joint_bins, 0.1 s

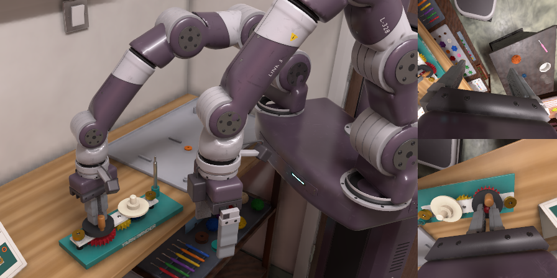R joints -8 49 27 63 0 41 70, 542 -121 80, 0 0 -100, 88 47 0, 14. L joints -4 15 9 122 0 35 4, 378 169 233, 0 0 -100, 0 100 0, 94. Torso joints 731. Base. Camera 623 717 743, -33 -81 -48, -93 36 5

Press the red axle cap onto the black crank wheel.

128 129 128 127 128 128 128 1 128 128 128 128 128 128 128 255 128 128 128 128
